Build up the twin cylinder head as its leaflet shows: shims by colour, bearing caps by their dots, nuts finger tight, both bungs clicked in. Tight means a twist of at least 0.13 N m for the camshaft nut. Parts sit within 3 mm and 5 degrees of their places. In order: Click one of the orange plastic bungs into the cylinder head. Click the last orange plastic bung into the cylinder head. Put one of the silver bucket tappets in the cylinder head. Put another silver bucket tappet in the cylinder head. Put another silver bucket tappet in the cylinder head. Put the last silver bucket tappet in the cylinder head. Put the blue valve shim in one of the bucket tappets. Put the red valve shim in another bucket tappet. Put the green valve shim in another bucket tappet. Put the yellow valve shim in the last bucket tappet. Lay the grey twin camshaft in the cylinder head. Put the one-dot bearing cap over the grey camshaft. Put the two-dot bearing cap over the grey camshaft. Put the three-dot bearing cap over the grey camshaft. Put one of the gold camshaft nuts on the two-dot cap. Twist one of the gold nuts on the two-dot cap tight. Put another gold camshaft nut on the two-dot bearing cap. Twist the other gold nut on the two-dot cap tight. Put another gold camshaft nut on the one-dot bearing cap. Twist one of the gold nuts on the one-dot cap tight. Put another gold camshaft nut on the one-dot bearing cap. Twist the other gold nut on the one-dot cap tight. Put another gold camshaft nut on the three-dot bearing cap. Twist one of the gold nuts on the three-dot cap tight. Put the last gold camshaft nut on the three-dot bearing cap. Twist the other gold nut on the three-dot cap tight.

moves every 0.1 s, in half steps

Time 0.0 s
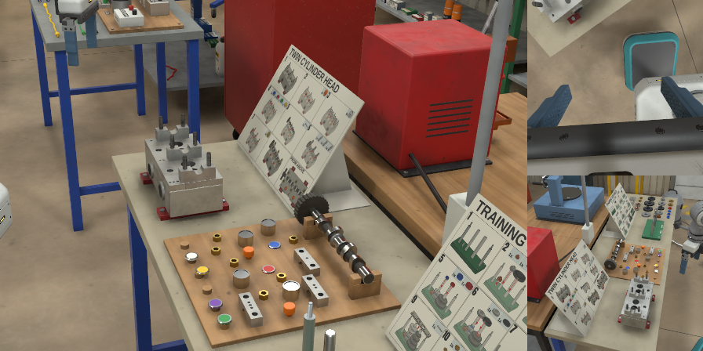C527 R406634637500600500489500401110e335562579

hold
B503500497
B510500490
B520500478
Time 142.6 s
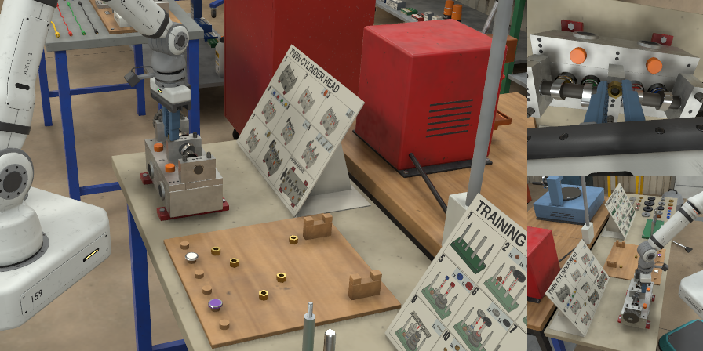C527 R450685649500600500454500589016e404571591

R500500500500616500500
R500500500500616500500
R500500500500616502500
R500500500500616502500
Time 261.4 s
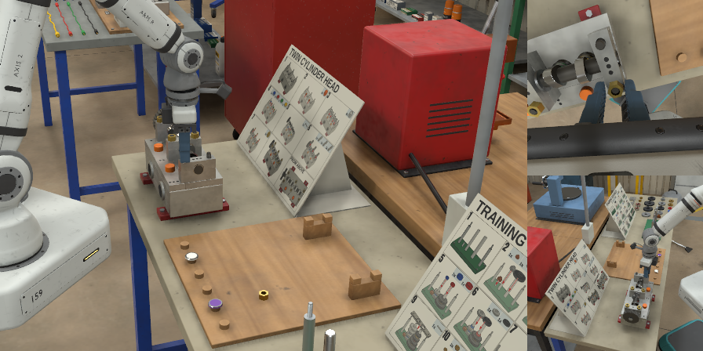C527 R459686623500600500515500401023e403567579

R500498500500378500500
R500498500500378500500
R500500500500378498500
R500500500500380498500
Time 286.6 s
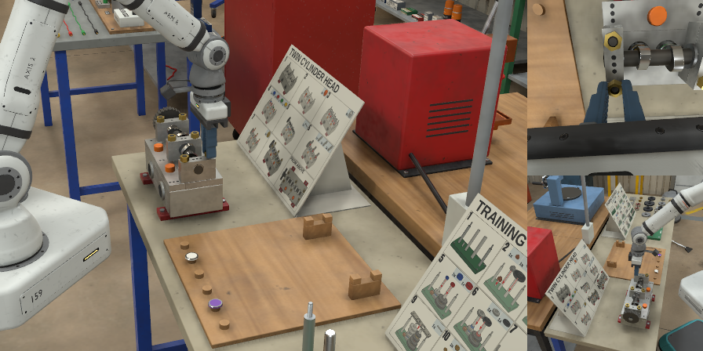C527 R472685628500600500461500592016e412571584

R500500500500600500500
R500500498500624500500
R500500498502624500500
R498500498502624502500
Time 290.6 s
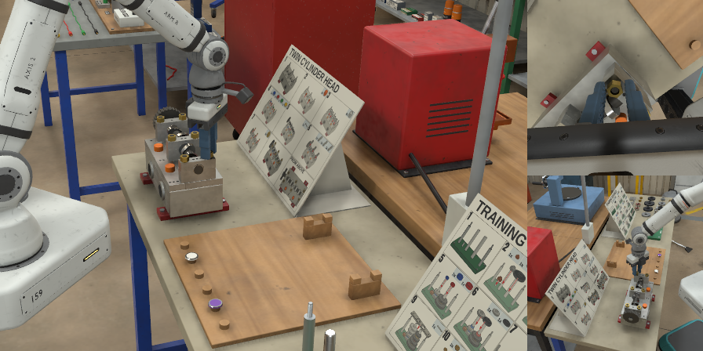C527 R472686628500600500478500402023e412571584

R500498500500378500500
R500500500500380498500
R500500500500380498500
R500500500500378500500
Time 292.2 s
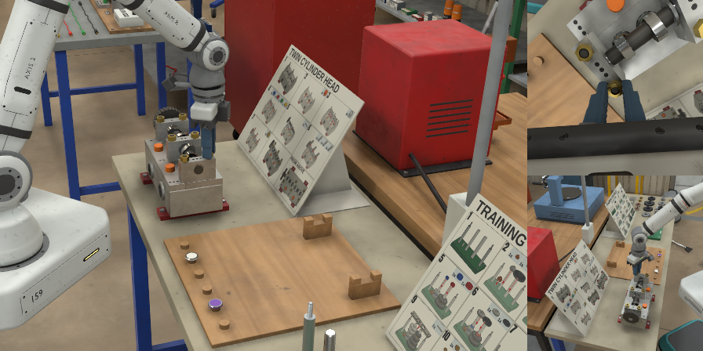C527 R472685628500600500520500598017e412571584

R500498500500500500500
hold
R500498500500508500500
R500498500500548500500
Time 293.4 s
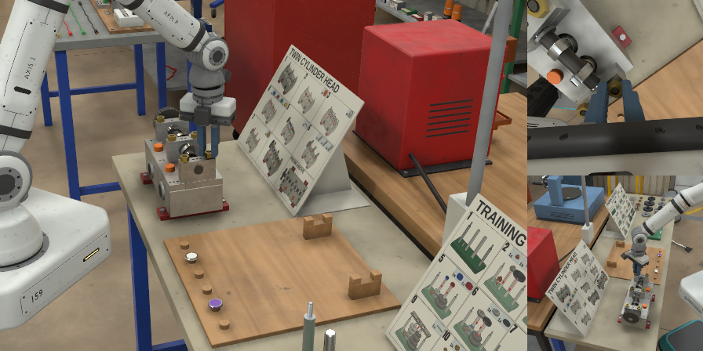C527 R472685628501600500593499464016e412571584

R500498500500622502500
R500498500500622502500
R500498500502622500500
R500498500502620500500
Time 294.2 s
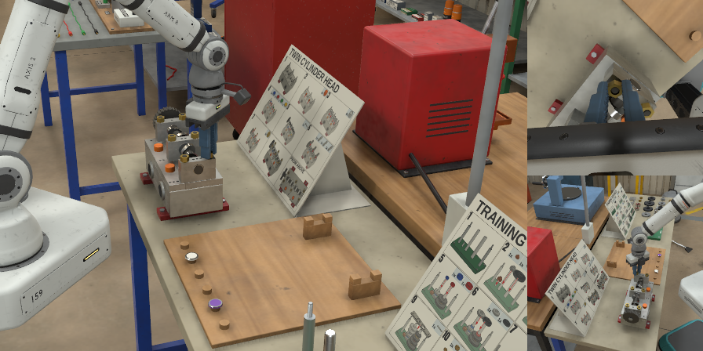C527 R472686628500600500448500415016e412571584

R500498500502620500500
R500498500502620500500
R500498500500622500500
R500498500500622500500
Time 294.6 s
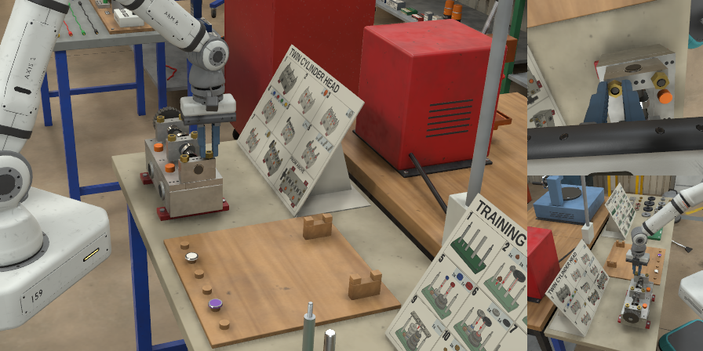C527 R472686628500600500401500486016e412571584

R500498500502620500500
R500498500502620500500
R500498500500614500500
R500498500500574500500
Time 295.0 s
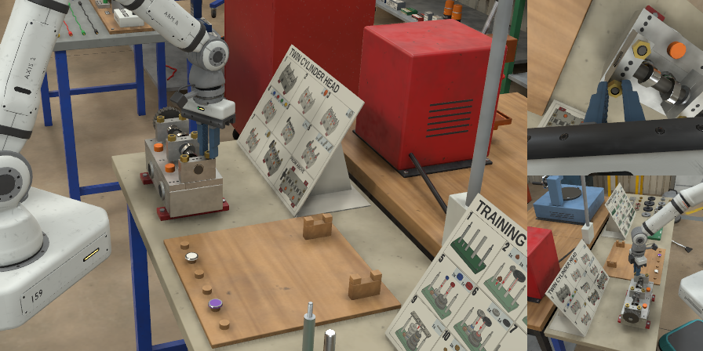C527 R472686628500600500422500562016e412571584

hold
R500498500500504500500
hold
R500498500500500500510
R500498500500500500507
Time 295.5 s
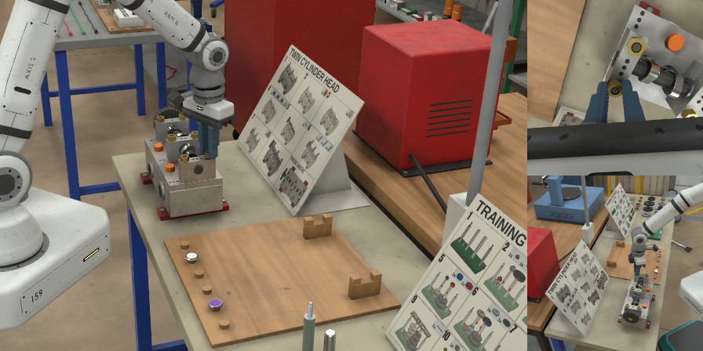C527 R472686628500600500425500566019e412571584

hold
hold
R500500500500492500500
R500500500500452500500
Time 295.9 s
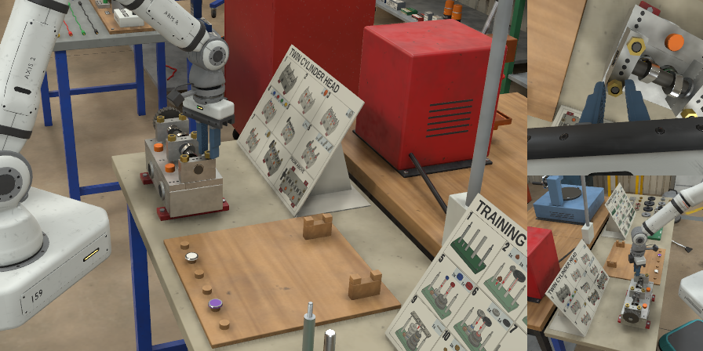C527 R472685628500600500424500565023e412571584

R500500500500408500500
R498500500500384500500
R498500498500380500500
R500500500500378500500
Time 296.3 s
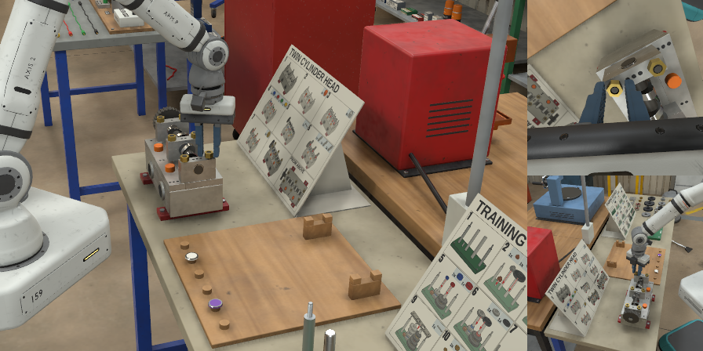C527 R472686628500600500400500496023e412571584

R500500500500378500500
R500500500500378500500
R500500500500380500500
R500500500500380500500
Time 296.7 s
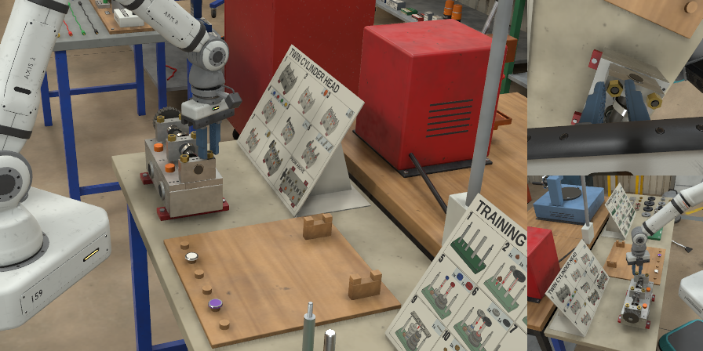C527 R472686628500600500439500421023e412571584

R500500500500378500500
R500500498500378498500
R500498498500380498500
R500500500500380500500
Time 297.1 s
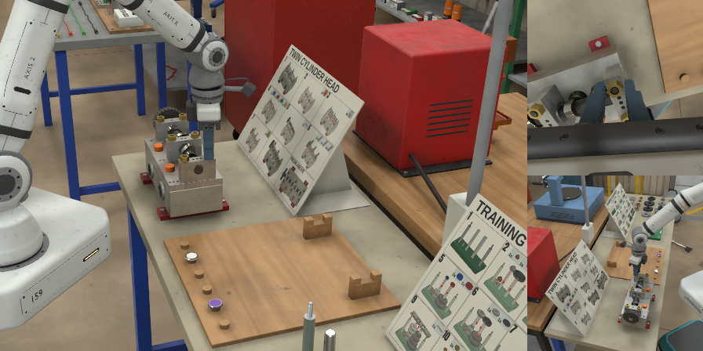C527 R472686627500600500521500402023e412571584

R500500502500378500500
R500500500500378500500
R500498500500378498500
R500500500500380498500
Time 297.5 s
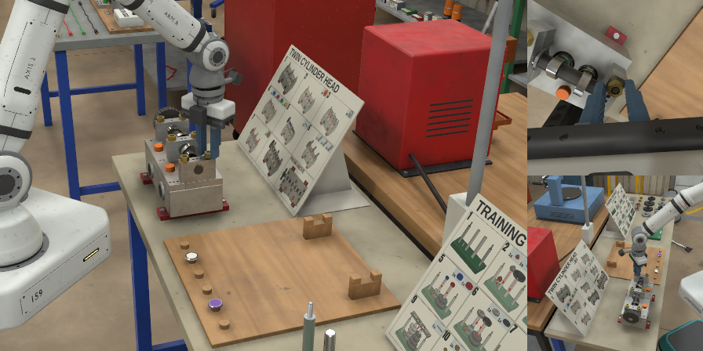C527 R472686628500600501589500454023e412571584

R500500500498380498500
R500500500498378500500
R500500500500378500500
R500500500500380500500
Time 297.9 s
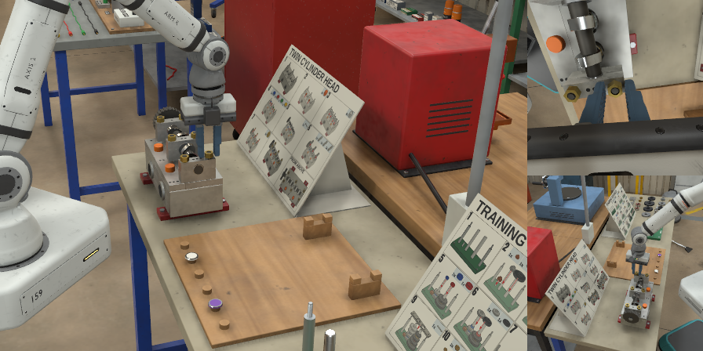C527 R472686628500600500592500538023e412571584

R500498500500380498500
R500498500500378500500
R500500500500386500477
R500500500500428500500
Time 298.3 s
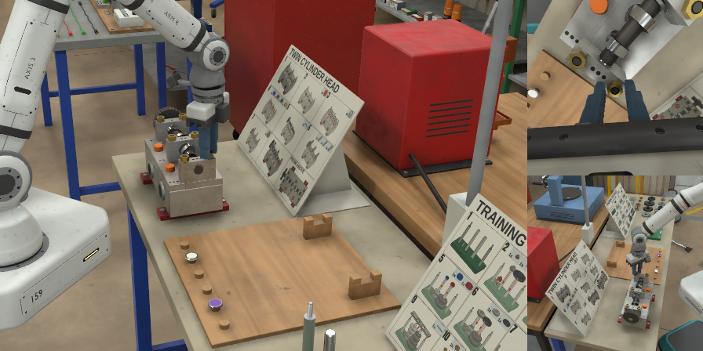C527 R472686628500600500532500595023e412571584

R500500500500472500500
hold
R500500500500508500500
R500500500500548500500
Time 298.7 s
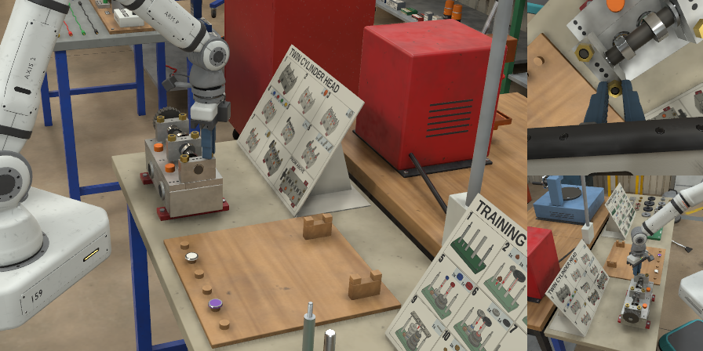C527 R472686628500600500521500598017e412571584

R500500500500592500500
R500500500500616500500
R500500500500622500500
R500500500500622500500
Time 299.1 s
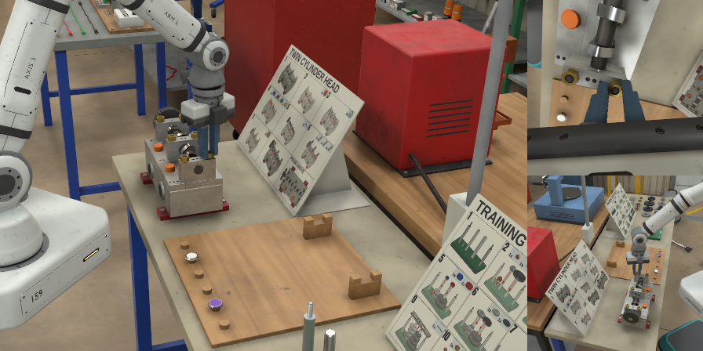C527 R472686628500600500582500557016e412571584

R500500500500622500500
R500500500500620500500
R500500500500620500500
R500500500500622500500
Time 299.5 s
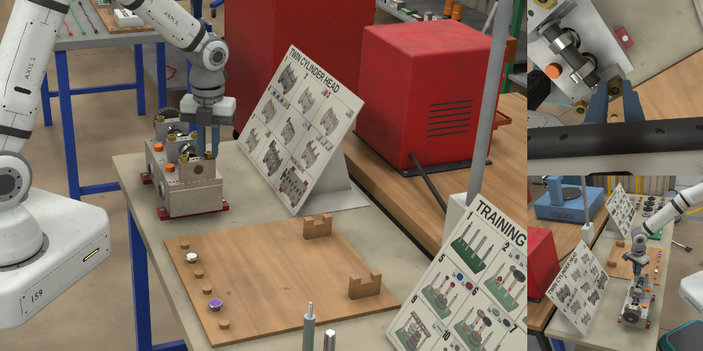C527 R472686628500600500597500474016e412571584

R500500500500622500500
R500500500502622500500
R500500500502620500500
R500500500500620500500
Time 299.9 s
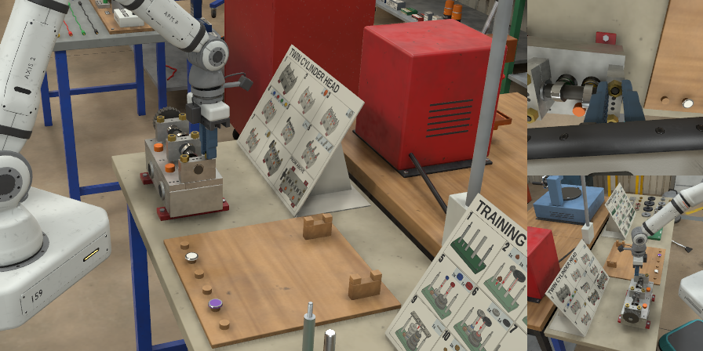C527 R472686628501600500542500409016e412571584

R500500500500622502500
R500500500502622502500
R500500500502622500500
R500500500500622500500
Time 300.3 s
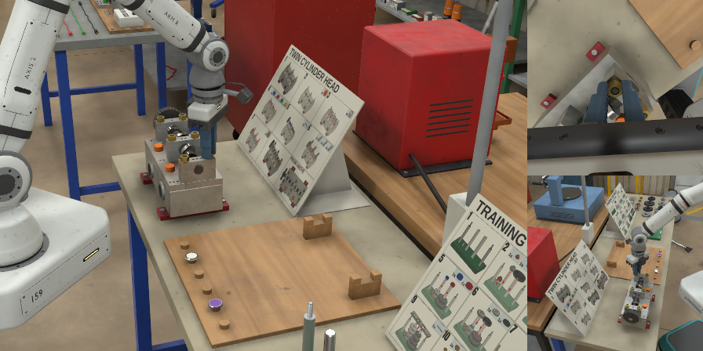C527 R472686628500600500457500410016e412571584

R500500500500620500500
R500500500500620500500
R500500500500622500500
R500500500502622500500
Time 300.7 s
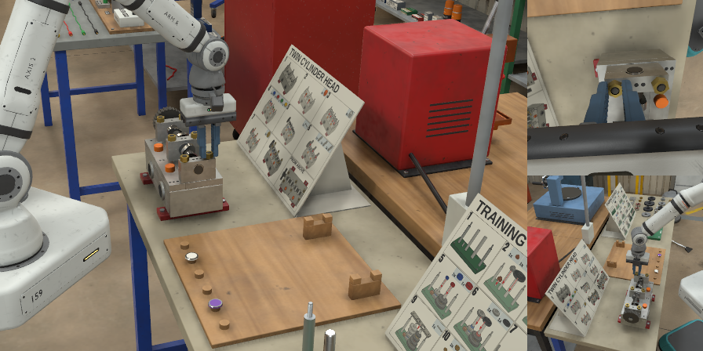C527 R472686628500600500403500475016e412571584

R500500500502620500500
R500500500500620500500
R500500500500614500500
R500500500500574500500
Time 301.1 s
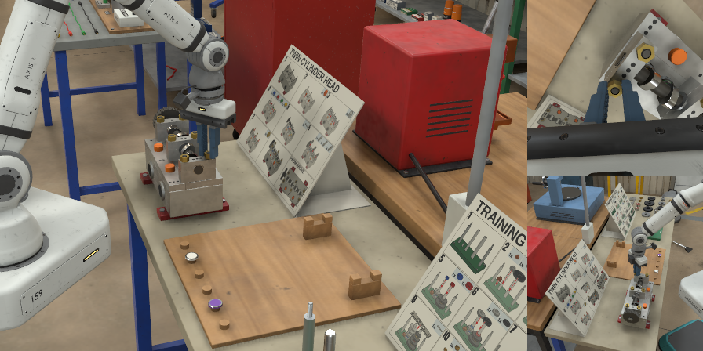C527 R472686628500600500417500556016e412571584

hold
hold
hold
R500500500500500500510
R500500500500500500507
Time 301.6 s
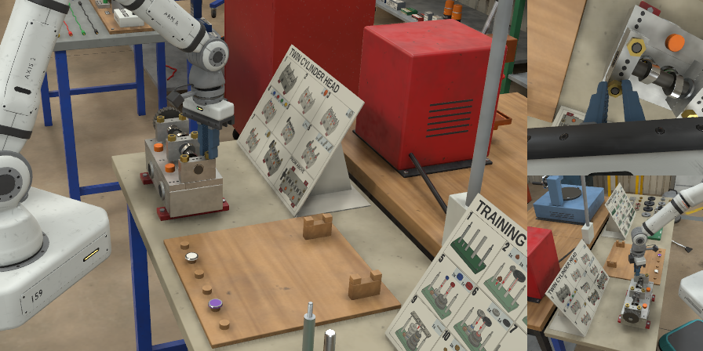C527 R472686628500600500425500566016e412571584

hold
hold
R500500500500474500500
R500500500500426500500
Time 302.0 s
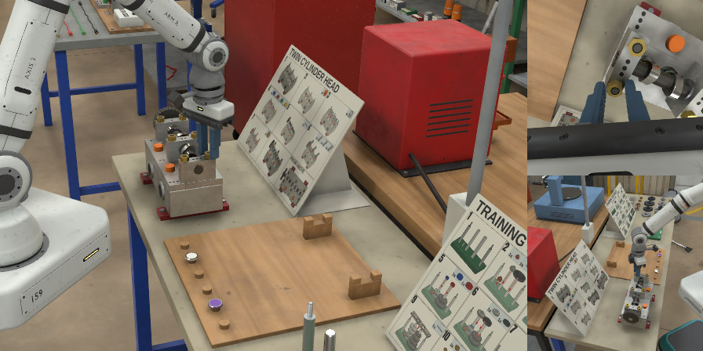C527 R472686628500600500421500561023e412571584

R500498500500390500500
R500498500500378500500
R500500500500376500500
R500500500500374500500
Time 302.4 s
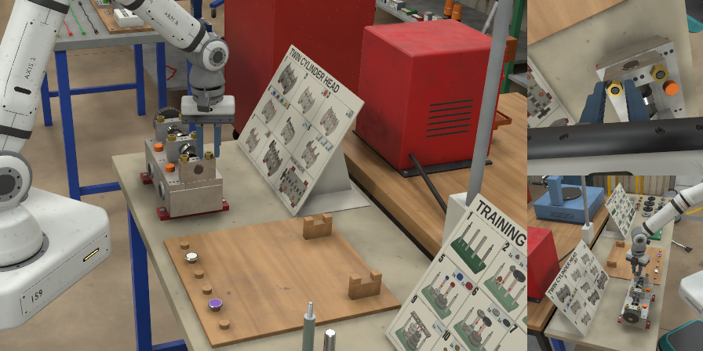C527 R472686628500600500402500483023e412571584

R500500500500374500500
R500500500500376500500
R500500500500376500500
R500500500500376500500
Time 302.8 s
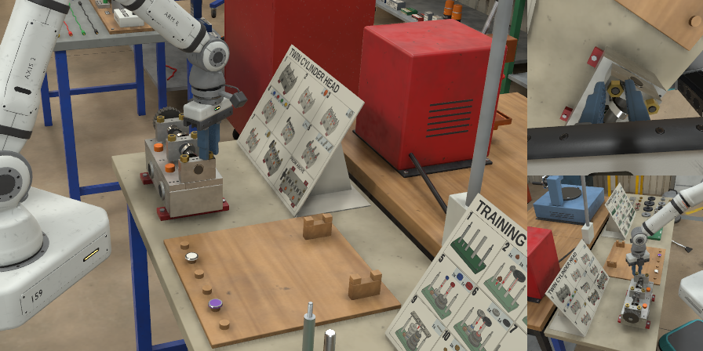C527 R472686628500600500452500412023e412571584

R500498498500376500500
R500500498500376498500
R500500500500376498500
R498500500500374500500
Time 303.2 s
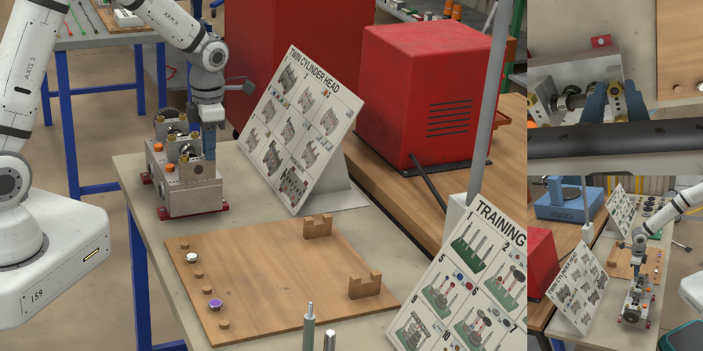C527 R472686627500600500539500408023e412571584

R500498500500402500477
R500500500500450500500
hold
hold
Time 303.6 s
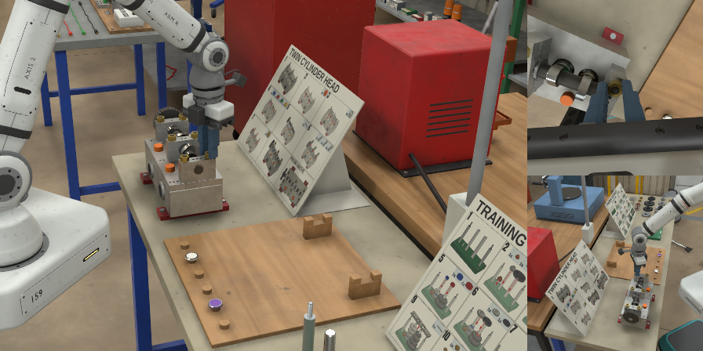C527 R472686628500600501575500434017e412571584

hold
hold
R500500500500526500500
R500500500500570500500
R500500500500604500500
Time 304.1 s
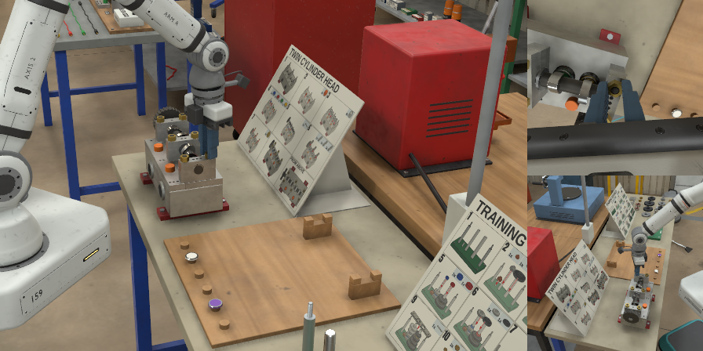C527 R472686628500600500558500419016e412571584

R500500500500618500500
R500500500500620502500
R500500500500620502500
R500500500500620502500
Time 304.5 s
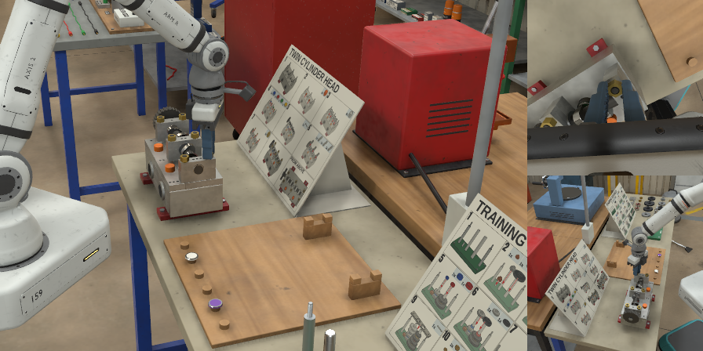C527 R472686628500600500477500403016e412571584

R500500500500620500500
R500500500500618500500
R500500500500618500500
R500500500500620500500
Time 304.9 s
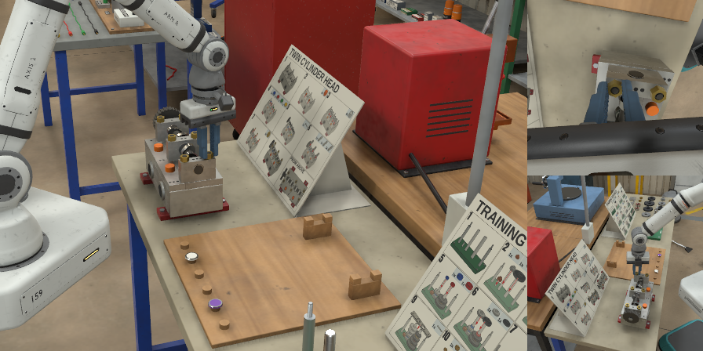C527 R472686628500600500412500453016e412571584

R500500500500620500500
R500500500500614500500
R500500500502606500500
R500500500502580500500
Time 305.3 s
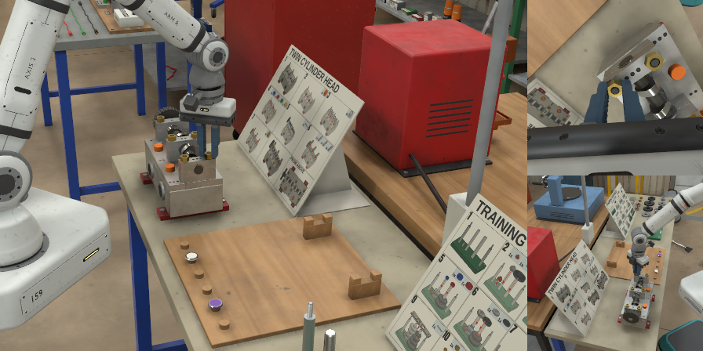C527 R472686628500600500405500532017e412571584

R500500500500540500500
hold
R500500500500504500500
hold
R500500500500502500510
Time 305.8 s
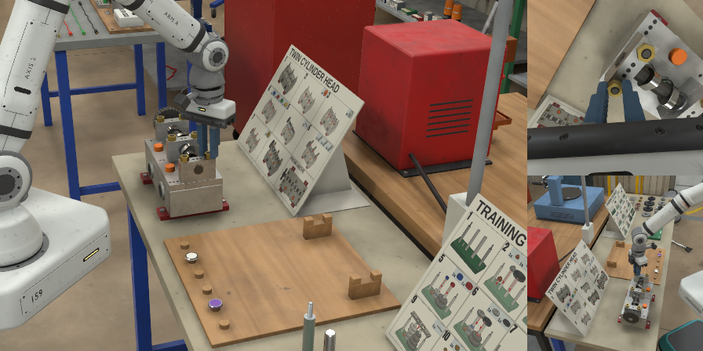C527 R472686628500600500412500548017e412571584

hold
hold
hold
hold
